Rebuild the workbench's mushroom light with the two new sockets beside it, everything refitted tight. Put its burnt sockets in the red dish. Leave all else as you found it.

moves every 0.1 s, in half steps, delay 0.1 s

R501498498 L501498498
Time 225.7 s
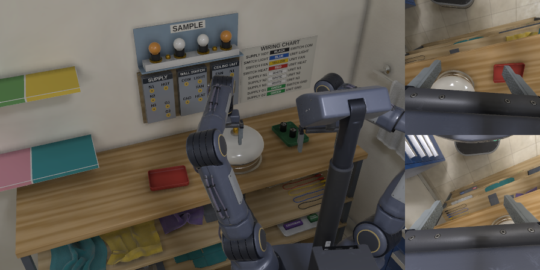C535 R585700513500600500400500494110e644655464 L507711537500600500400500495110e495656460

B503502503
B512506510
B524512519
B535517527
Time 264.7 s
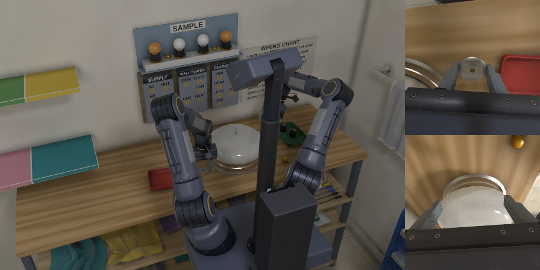C535 R559756632468594487535500406110e612681571 L487782575500600500402500481047e463668527

L499546496
L500530498
L500514498
hold
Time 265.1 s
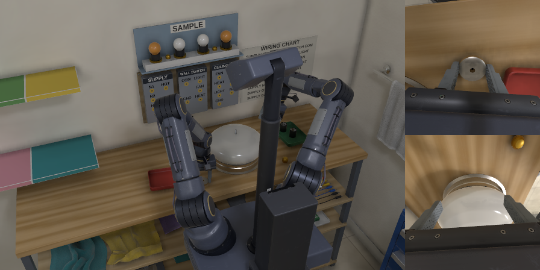C535 R559756632468594487535500406110e612681571 L487791574500600500402500481047e464671532

L500500498500500500500
hold
L500500498500500500515
hold
hold
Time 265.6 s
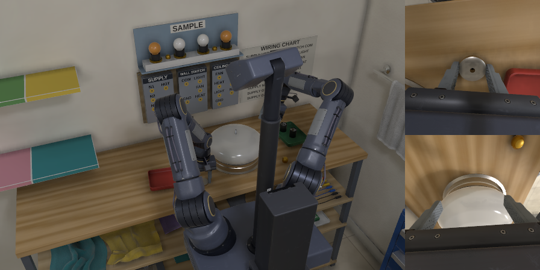C535 R559756632468594487535500406110e612681571 L487791574500600500402500481047e464671532

hold
hold
hold
L500494498500502500504
L500470500502512500500
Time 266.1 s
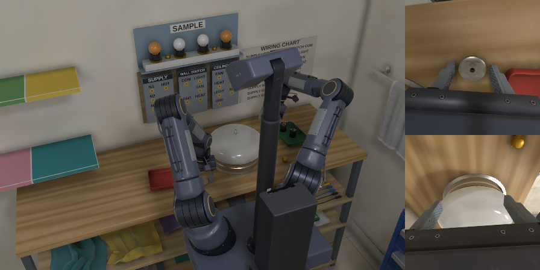C535 R559756632468594487535500406110e612681571 L487791574500600500402500482066e464671532

L499440504508528500512
L498418519515556501500
L499408537520580497512
L499412558521590495500
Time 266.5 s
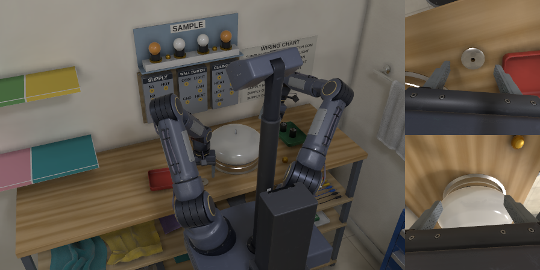C535 R559756632468594487535500406110e612681571 L487778578501600508401500513085e457665521

L502426569520590491512
L503436582520592487500
L503444583517590484508
L504454577515580484500
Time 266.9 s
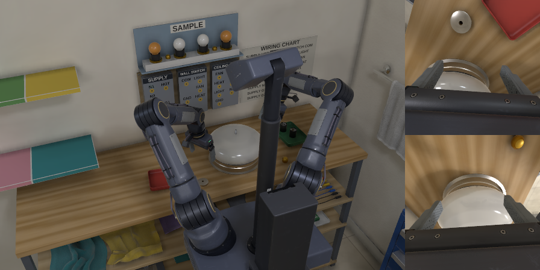C535 R559756632468594487535500406110e612681571 L488762594518597516431501573109e446672522

L502466561511564485500
L502482534506538490500
L500494510503514497500
L501498498
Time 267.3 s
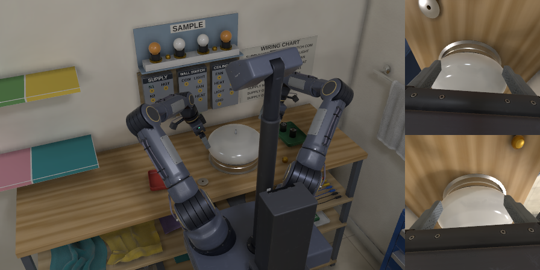C535 R559756632468594487535500406110e612681571 L488756605533594512465500594110e441679528

hold
hold
hold
L501500498
hold
